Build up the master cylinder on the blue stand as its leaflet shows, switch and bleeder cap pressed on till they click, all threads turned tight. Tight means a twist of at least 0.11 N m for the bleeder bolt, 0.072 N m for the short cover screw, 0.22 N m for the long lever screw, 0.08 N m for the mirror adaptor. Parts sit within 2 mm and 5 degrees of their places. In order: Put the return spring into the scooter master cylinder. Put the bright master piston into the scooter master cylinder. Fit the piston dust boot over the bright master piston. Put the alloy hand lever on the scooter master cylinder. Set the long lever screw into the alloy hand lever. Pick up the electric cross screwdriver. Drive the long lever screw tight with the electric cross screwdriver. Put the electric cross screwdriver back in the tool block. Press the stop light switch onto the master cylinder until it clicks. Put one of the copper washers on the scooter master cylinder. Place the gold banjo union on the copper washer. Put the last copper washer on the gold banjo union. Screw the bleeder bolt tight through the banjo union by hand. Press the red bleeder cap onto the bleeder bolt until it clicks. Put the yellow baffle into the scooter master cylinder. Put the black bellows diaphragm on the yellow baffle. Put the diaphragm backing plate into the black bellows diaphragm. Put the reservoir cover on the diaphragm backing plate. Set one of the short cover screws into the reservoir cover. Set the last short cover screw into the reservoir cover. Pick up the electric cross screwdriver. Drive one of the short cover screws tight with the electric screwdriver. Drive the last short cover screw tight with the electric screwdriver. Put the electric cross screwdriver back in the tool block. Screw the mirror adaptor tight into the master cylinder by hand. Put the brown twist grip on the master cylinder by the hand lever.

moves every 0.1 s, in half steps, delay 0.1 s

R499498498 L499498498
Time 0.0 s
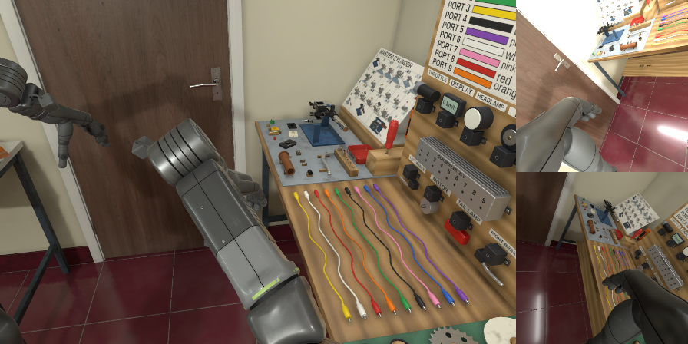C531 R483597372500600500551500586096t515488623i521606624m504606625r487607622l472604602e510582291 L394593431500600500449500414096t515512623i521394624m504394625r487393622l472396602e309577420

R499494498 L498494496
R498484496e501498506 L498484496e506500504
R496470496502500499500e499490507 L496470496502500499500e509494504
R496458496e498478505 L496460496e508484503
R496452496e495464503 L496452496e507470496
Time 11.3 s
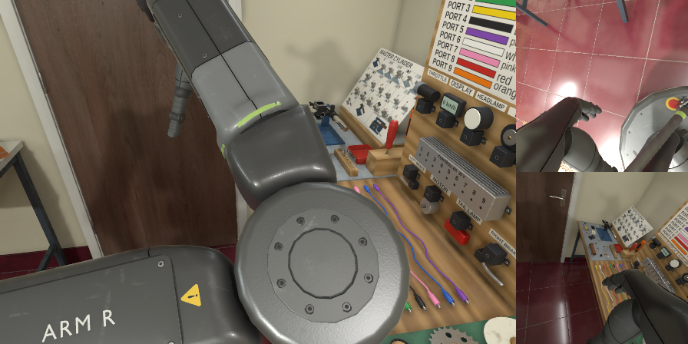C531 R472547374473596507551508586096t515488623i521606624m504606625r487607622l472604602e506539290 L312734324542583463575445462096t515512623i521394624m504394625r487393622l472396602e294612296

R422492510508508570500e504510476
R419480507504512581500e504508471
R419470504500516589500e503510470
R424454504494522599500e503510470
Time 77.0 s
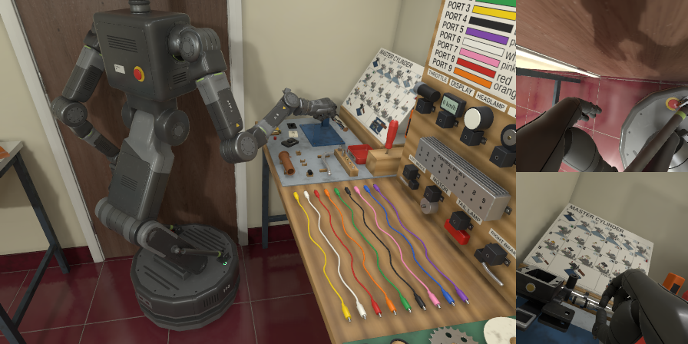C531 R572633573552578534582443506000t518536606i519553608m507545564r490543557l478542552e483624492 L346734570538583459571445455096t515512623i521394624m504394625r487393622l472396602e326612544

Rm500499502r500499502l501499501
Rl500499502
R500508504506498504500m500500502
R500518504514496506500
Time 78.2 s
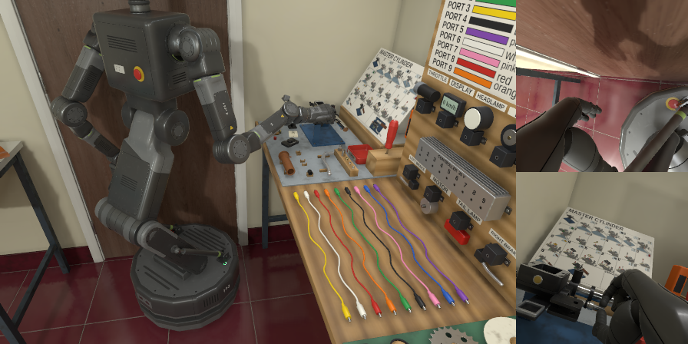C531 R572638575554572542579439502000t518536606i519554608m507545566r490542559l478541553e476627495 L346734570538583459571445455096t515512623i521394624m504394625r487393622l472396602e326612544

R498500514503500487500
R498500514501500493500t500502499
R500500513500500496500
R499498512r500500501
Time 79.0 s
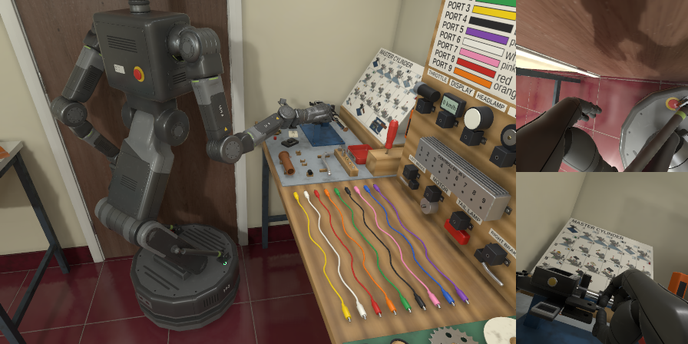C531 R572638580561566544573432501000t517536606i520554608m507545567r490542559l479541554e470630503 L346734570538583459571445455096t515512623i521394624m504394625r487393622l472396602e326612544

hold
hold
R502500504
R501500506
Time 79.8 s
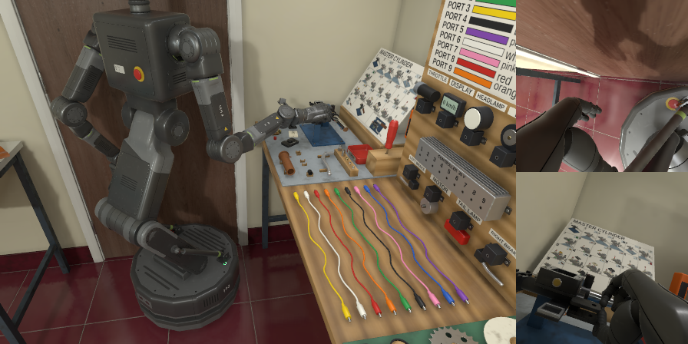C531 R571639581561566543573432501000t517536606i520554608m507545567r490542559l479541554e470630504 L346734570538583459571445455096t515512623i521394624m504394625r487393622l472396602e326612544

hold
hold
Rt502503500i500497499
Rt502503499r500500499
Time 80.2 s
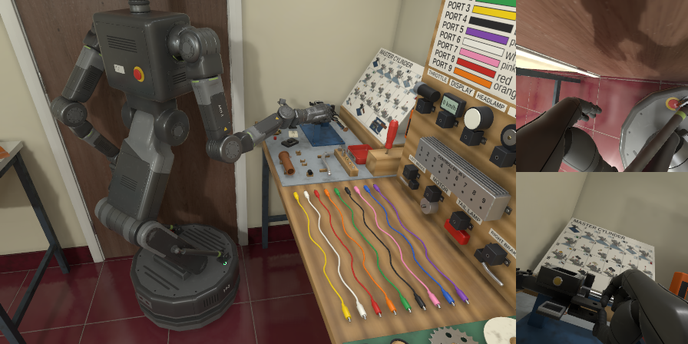C531 R571639581561566543573432501000t517536606i519554608m507545567r490542559l479541554e470630504 L346734570538583459571445455096t515512623i521394624m504394625r487393622l472396602e326612544

Rt502504499i500496498m500500499l500500499
Rt501502499i501498499
Rt499500500i501500500m500500501r500500501l500500501
Rt500499500i501501500m500500501r500500501l500500501
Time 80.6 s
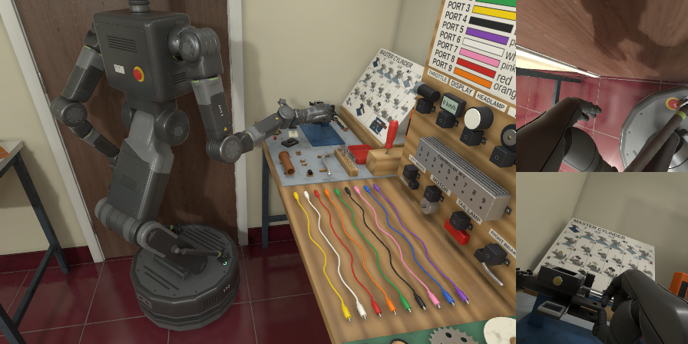C531 R571639581561566544573432501000t517536606i520554608m507545566r490542559l478541553e470630504 L346734570538583459571445455096t515512623i521394624m504394625r487393622l472396602e326612544

Rt500498500i500502500
Rt500497500i499502499
Rt500496500i499503499
Rt500490501i498510499m500499503r500500502l500500502
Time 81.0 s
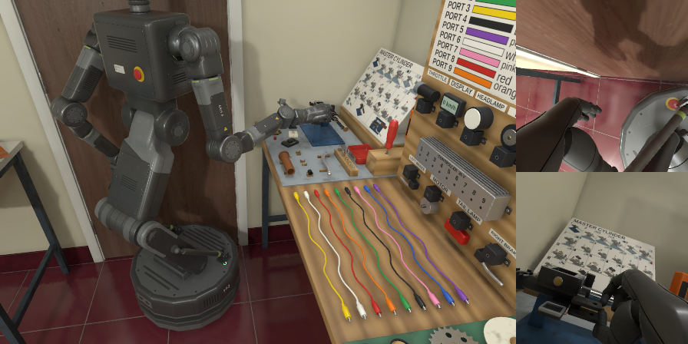C531 R571639581561566544573432501002t516534605i519557608m507545567r490542559l478541554e470630504 L346734570538583459571445455096t515512623i521394624m504394625r487393622l472396602e326612544

Rt500486501i498513500m500499505r500498503l501498503
Rt501486502m500499505r500498503
R501500502t501491500m500500504r500499503l501499503
Rt501501500
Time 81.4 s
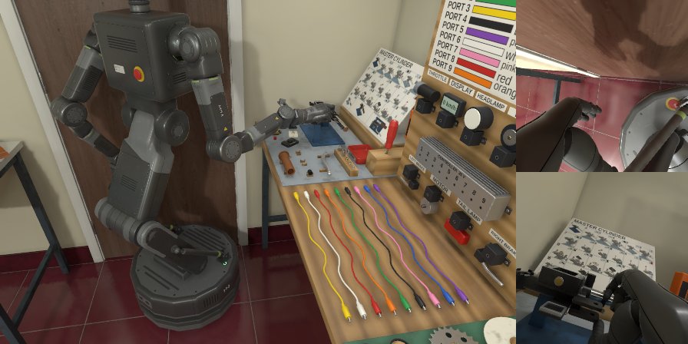C531 R571639582561566544573432501023t517519607i517570608m507543572r490540563l479539557e470630504 L346734570538583459571445455096t515512623i521394624m504394625r487393622l472396602e326612544

Rt500505500r500500502
Rt500505500r500500502l500500501
Rt500503500m500500501l500500501
hold
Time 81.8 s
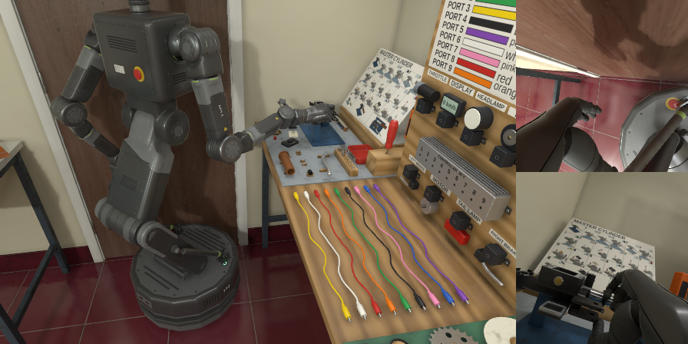C531 R571639582561566543573432501018t517524607i517570608m507544574r490540566l479539559e470630504 L346734570538583459571445455096t515512623i521394624m504394625r487393622l472396602e326612544

hold
R497500495506494517500
R495504489513486534500
R490504485513480545500
R488508486514480547500
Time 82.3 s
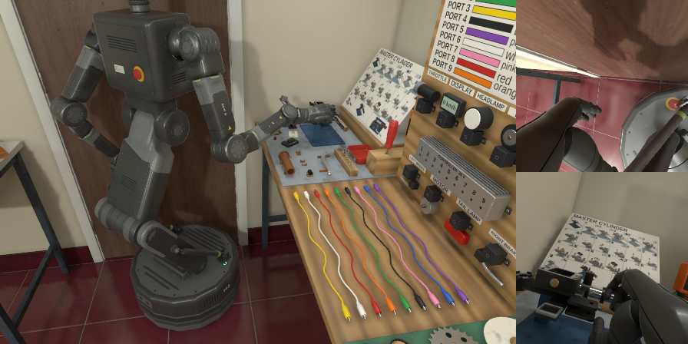C531 R570640580549571550582442502018t517524607i517570608m507544574r490540566l479539559e475628498 L346734570538583459571445455096t515512623i521394624m504394625r487393622l472396602e326612544

R487506491514480547500e584432413
R487506496514480547500e581426424
R487504497513482543500
R490504498512484537500
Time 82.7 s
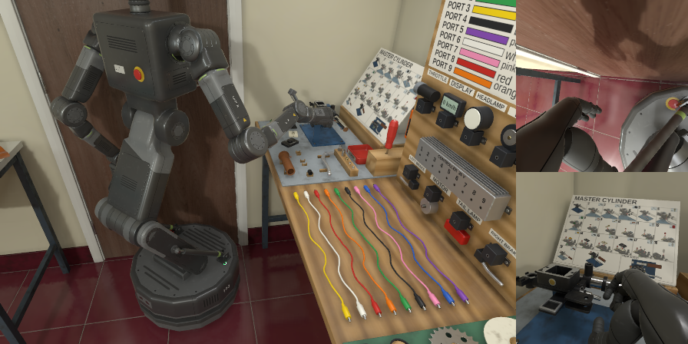C531 R566641578515577563595472511018t517524607i517570608m507544574r490540566l479539559e493613480 L346734570538583459571445455096t515512623i521394624m504394625r487393622l472396602e326612544

R494502505507490523500
R496498511
R496496513
R496494513
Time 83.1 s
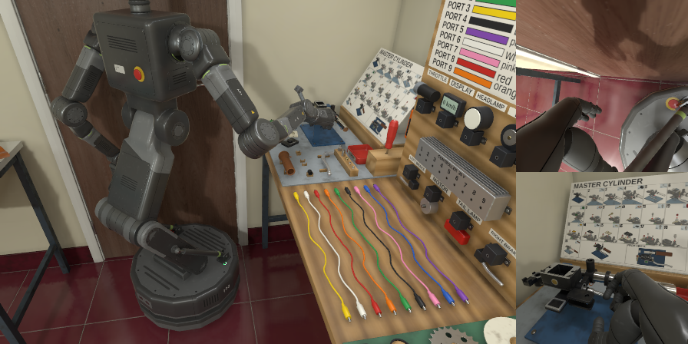C531 R565642579505576565597482514018t517524607i517570608m507544574r490540566l479539559e498608477 L346734570538583459571445455096t515512623i521394624m504394625r487393622l472396602e326612544

R496494513
R497494513
R498496514
R499496516
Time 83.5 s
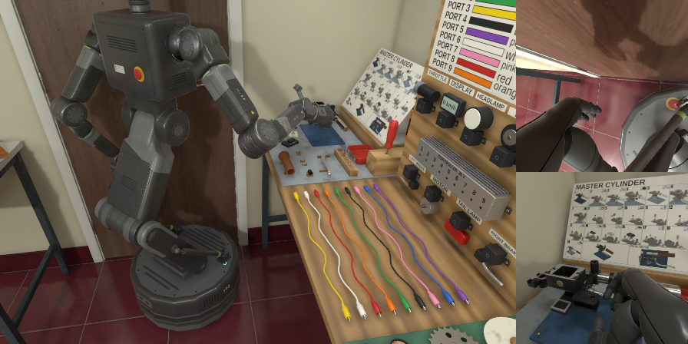C531 R564641581504576565597482514018t517524607i517570608m507544574r490540566l479539559e498609479 L346734570538583459571445455096t515512623i521394624m504394625r487393622l472396602e326612544

R499496516
R499498516
R497498517
R497500517
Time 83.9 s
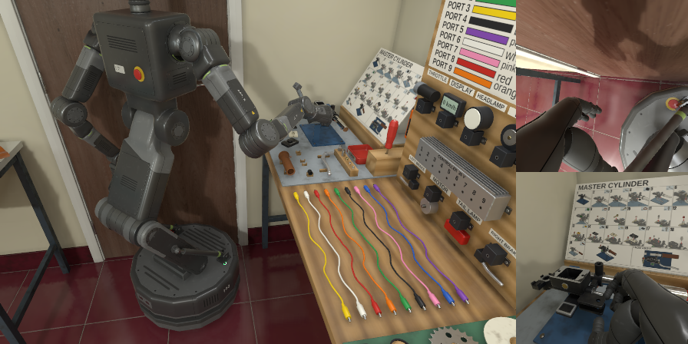C531 R564640584505576565597482514018t517524607i517570608m507544574r490540566l479539559e499610481 L346734570538583459571445455096t515512623i521394624m504394625r487393622l472396602e326612544

R497498513
hold
hold
hold
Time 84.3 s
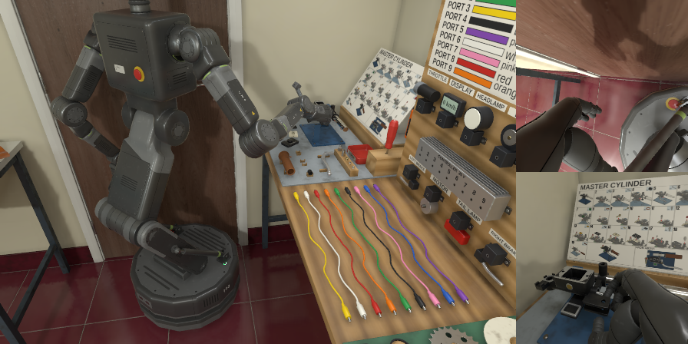C531 R563640585505576565597482514018t517524607i517570608m507544574r490540566l479539559e499611482 L346734570538583459571445455096t515512623i521394624m504394625r487393622l472396602e326612544

R503498487
R504496471
R505490466
R504480473
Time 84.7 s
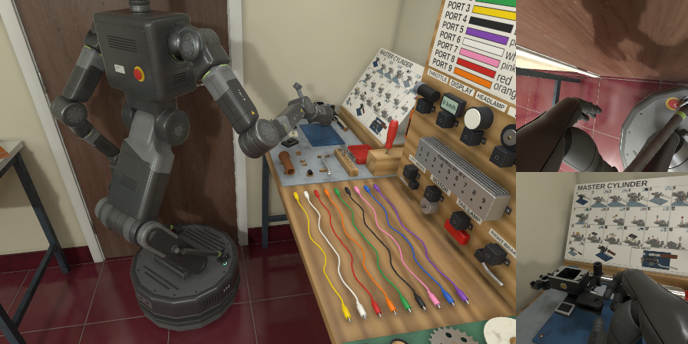C531 R564640582505576565597482514018t517524607i517570608m507544574r490540566l479539559e499609480 L346734570538583459571445455096t515512623i521394624m504394625r487393622l472396602e326612544

R503466483
R501458493
R500456500e519472484
R499464503e516476487
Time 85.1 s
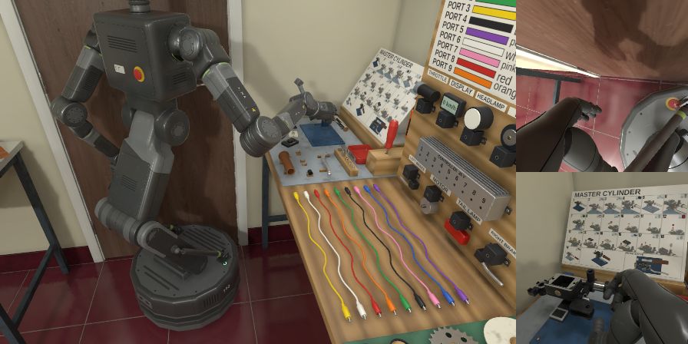C531 R564633578505576565597482514018t517524607i517570608m507544574r490540566l479539559e501604475 L346734570538583459571445455096t515512623i521394624m504394625r487393622l472396602e326612544

R499478503e510486493
Re501496497
hold
hold
hold
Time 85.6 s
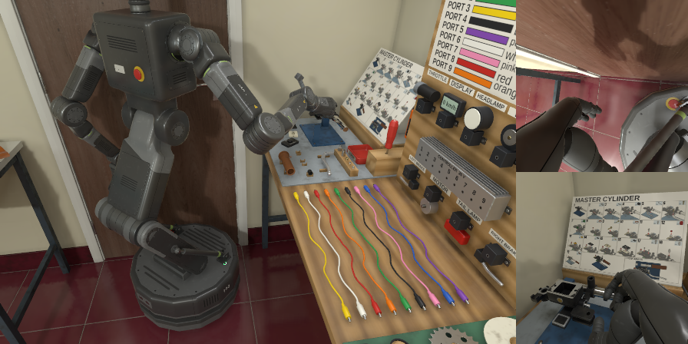C531 R564630578505576565597482514018t517524607i517570608m507544574r490540566l479539559e502602474 L346734570538583459571445455096t515512623i521394624m504394625r487393622l472396602e326612544

Rt500499501i500501502
Rt500495508i498508511
Rt502482516i497521517
Rt499472515i498528513
Rt498471508i500522505
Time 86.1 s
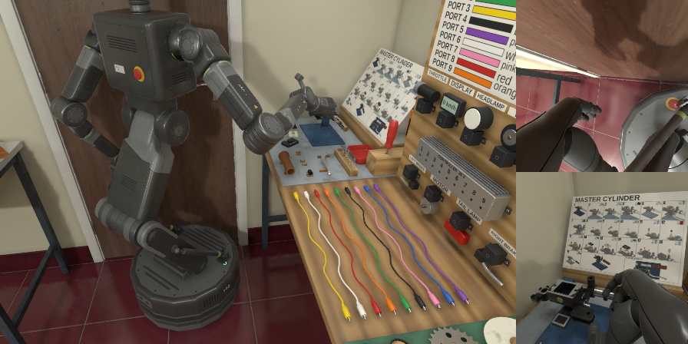C531 R564630578505576565597482514046t518507622i514592625m507544574r490540566l479539559e502602474 L346734570538583459571445455096t515512623i521394624m504394625r487393622l472396602e326612544

Rt499482501i502512500
Rt499492499i501506499
Rt499497499
hold
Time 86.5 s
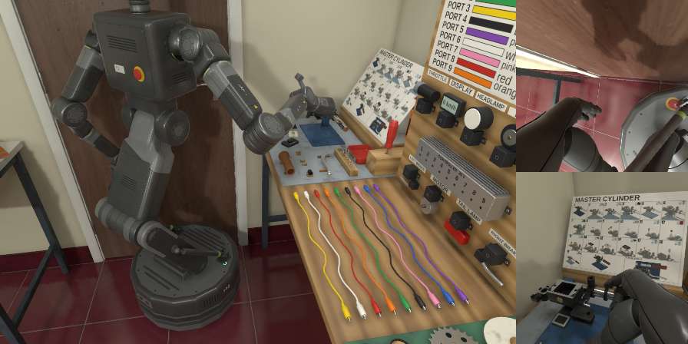C531 R564630578505576565597482514070t516489623i515605624m507544574r490540566l479539559e502602474 L346734570538583459571445455096t515512623i521394624m504394625r487393622l472396602e326612544

hold
hold
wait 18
R496488478497498513500t500511502i500489502
R490478449495496525500t500516502i500483502
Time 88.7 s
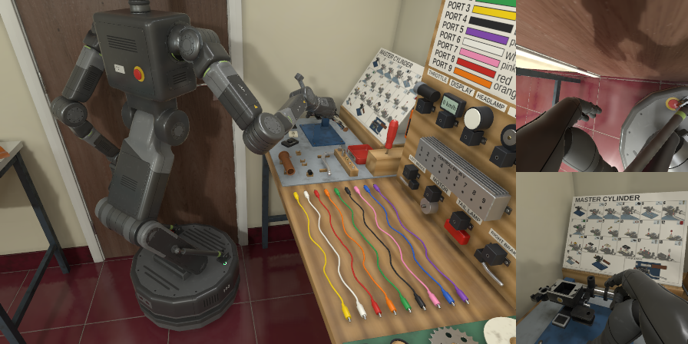C531 R564630578504576565597482514071t515489623i515605624m507544574r490540566l479539559e502602474 L346734570538583459571445455096t515512623i521394624m504394625r487393622l472396602e326612544

R481478418490492530500t500516501i500484501
R473490402488486526500t500511500i500489500
R468504395487478513500t500510500i500489500e472410422
R469512397487470500500t500512500i500488500e446448433
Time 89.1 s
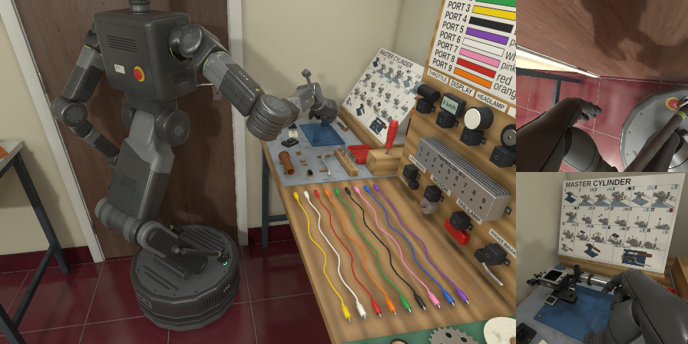C531 R559627558485579559597501523040t515508625i515584626m507544574r490540566l479539559e503580457 L346734570538583460571445455096t515512623i521394624m504394625r487393622l472396602e326612544

R471518405487462487500t500512500i500489500e443464444
R475518414487456479500t500510500i500488500e450464453
R478520424487454473500t500509500i500495500e447492466
R480518429486450471500t500508500i500494500e437534480
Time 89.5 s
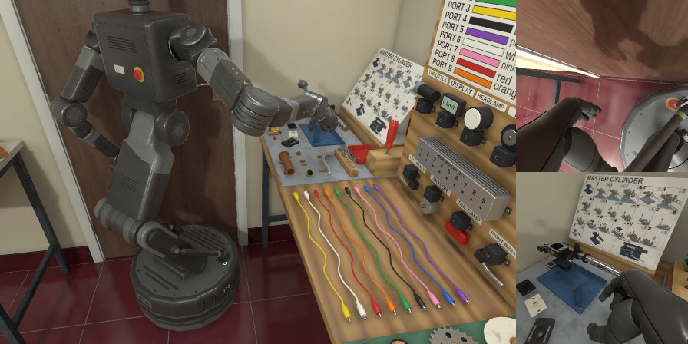C531 R554631540481586547587493549020t515522625i515570626m507544574r490540566l479539559e493575448 L346734570538583459571445455096t515512623i521394624m504394625r487393622l472396602e326612544

R479520435485446470500t500503499i500494499m500500499e430568495
R479520439484440468500t500502500i500497500m499500500e436582510
R473528433480428461500e447572515
R472532427476418456500e467540510
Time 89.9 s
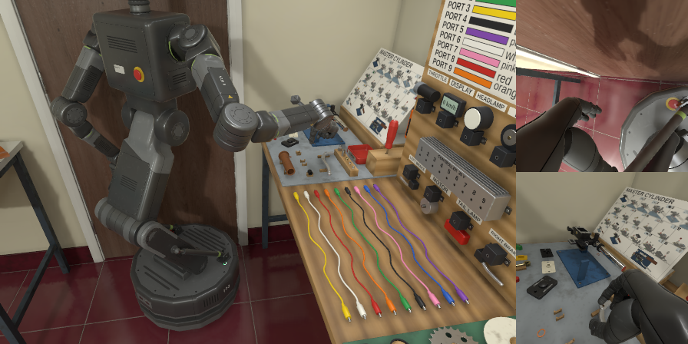C531 R550636526486594530558483579014t515526625i516566626m506543574r490540566l479539559e481588449 L346734570538583459571445455096t515512623i521394624m504394625r487393622l472396602e326612544

R472534427473414455500
R476532434471420456500
R478532442471432461500e484508499
R481528453474446466500e479510499
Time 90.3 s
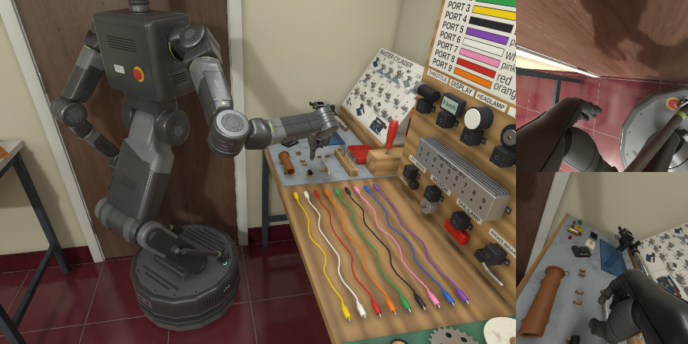C531 R546643511504599510505490599014t515526625i516567626m506543574r490540566l479539559e478590448 L346734570538583459571445455096t515512623i521394624m504394625r487393622l472396602e326612544

R485522465480462474500
R489514479487476482500
R495508489493488490500
R499502498498496496500
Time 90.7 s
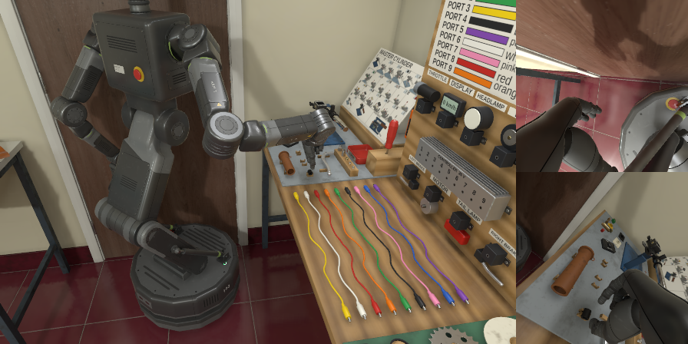C531 R544647505517598503485500599014t516526625i516567626m506543574r490540566l479539559e475591448 L346734570538583459571445455096t515512623i521394624m504394625r487393622l472396602e326612544

hold
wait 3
R499496503
hold
hold
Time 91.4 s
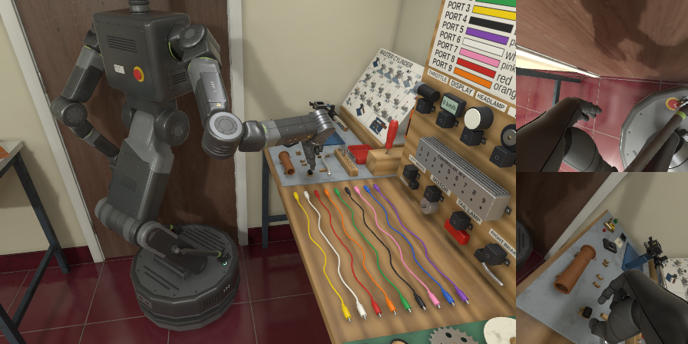C531 R544647505517598503485500599014t515526625i516567626m506543574r490540566l479539559e475591448 L346734570538583459571445455096t515512623i521394624m504394625r487393622l472396602e326612544

hold
R499514503
R500530504
R500534504
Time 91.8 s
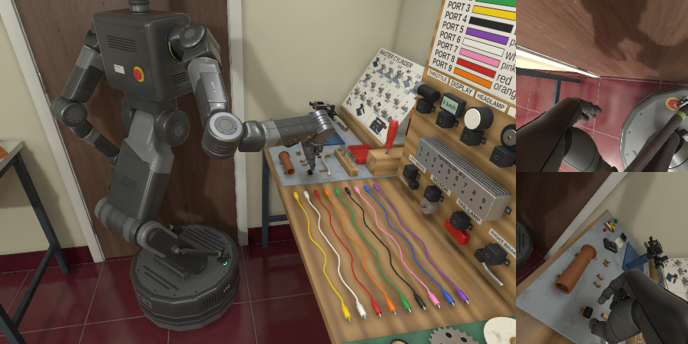C531 R544649505517599503485500599014t515526625i516567626m506543574r490540566l479539559e475592448 L346734570538583459571445455096t515512623i521394624m504394625r487393622l472396602e326612544

R502526504
R499518503
R498514501
R499508503
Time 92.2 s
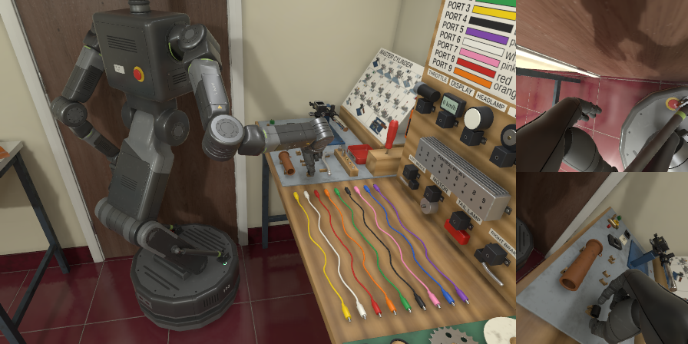C531 R544654505517598503485500599014t515526625i516567626m506543574r490540566l479539559e475593449 L346734570538583459571445455096t515512623i521394624m504394625r487393622l472396602e326612544

hold
hold
hold
R500498500t500506500i500494500
hold
